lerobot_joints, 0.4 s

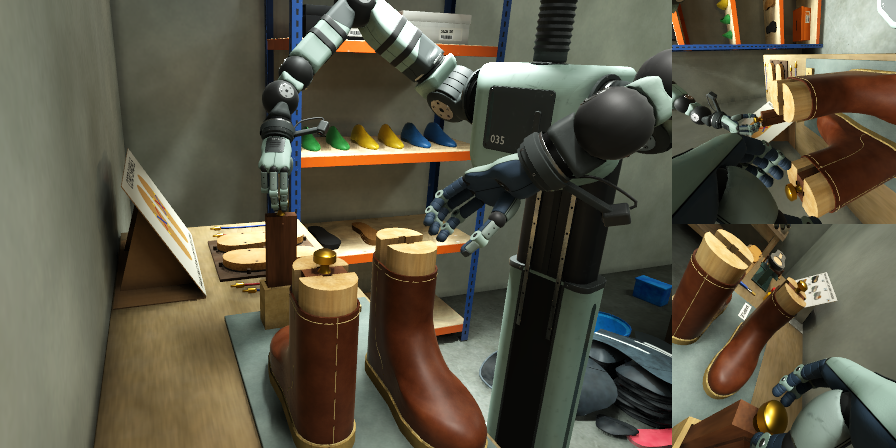R joints 138 26 10 99 -8 -22 -61, 541 -186 1063, -1 2 -100, 62 79 0, 36, tips 13 15 105, 20 64 106, 6 64 105, -8 34 55. L joints 136 57 38 100 19 -37 -152, 545 230 1123, 65 -18 -74, 33 94 6, 51, tips 13 -8 104, 18 -71 105, 3 -71 106, -10 -72 102. Torso joints 813. Base. Camera 987 601 1325, -56 -77 -32, -81 58 3
{"right_j1.pos": 137.9, "right_j2.pos": 26.3, "right_j3.pos": 10.5, "right_j4.pos": 99.5, "right_j5.pos": -8.2, "right_j6.pos": -22.5, "right_j7.pos": -61.3, "right_grip.pos": 45, "right_thumb_x.pos": 12.5, "right_thumb_y.pos": 15.0, "right_thumb_z.pos": 104.5, "right_index_x.pos": 20.3, "right_index_y.pos": 63.9, "right_index_z.pos": 105.5, "right_middle_x.pos": 5.8, "right_middle_y.pos": 63.7, "right_middle_z.pos": 105.0, "right_ring_x.pos": -8.2, "right_ring_y.pos": 33.8, "right_ring_z.pos": 55.2, "left_j1.pos": 135.6, "left_j2.pos": 57.5, "left_j3.pos": 37.5, "left_j4.pos": 99.9, "left_j5.pos": 18.6, "left_j6.pos": -36.6, "left_j7.pos": -152.2, "left_grip.pos": 63, "left_thumb_x.pos": 13.0, "left_thumb_y.pos": -7.8, "left_thumb_z.pos": 104.3, "left_index_x.pos": 17.8, "left_index_y.pos": -70.7, "left_index_z.pos": 105.4, "left_middle_x.pos": 3.1, "left_middle_y.pos": -71.2, "left_middle_z.pos": 105.6, "left_ring_x.pos": -10.5, "left_ring_y.pos": -71.5, "left_ring_z.pos": 101.9, "t1.pos": 812.9, "forward.pos": 0.0, "left.pos": 0.0, "turn_left.pos": 0.0}

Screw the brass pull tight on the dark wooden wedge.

{"right_j1.pos": 121.5, "right_j2.pos": 22.6, "right_j3.pos": 13.7, "right_j4.pos": 69.6, "right_j5.pos": -28.1, "right_j6.pos": -66.1, "right_j7.pos": -88.6, "right_grip.pos": 45, "right_thumb_x.pos": 12.4, "right_thumb_y.pos": 15.1, "right_thumb_z.pos": 104.5, "right_index_x.pos": 20.3, "right_index_y.pos": 64.0, "right_index_z.pos": 105.5, "right_middle_x.pos": 5.8, "right_middle_y.pos": 63.8, "right_middle_z.pos": 104.9, "right_ring_x.pos": -8.2, "right_ring_y.pos": 33.8, "right_ring_z.pos": 55.3, "left_j1.pos": 135.7, "left_j2.pos": 57.5, "left_j3.pos": 37.5, "left_j4.pos": 100.0, "left_j5.pos": 18.7, "left_j6.pos": -36.6, "left_j7.pos": -152.2, "left_grip.pos": 63, "left_thumb_x.pos": 13.1, "left_thumb_y.pos": -7.4, "left_thumb_z.pos": 104.4, "left_index_x.pos": 17.8, "left_index_y.pos": -70.7, "left_index_z.pos": 105.4, "left_middle_x.pos": 3.2, "left_middle_y.pos": -71.4, "left_middle_z.pos": 105.7, "left_ring_x.pos": -10.4, "left_ring_y.pos": -71.4, "left_ring_z.pos": 101.6, "t1.pos": 812.9, "forward.pos": 0.1, "left.pos": 0.1, "turn_left.pos": 0.0}
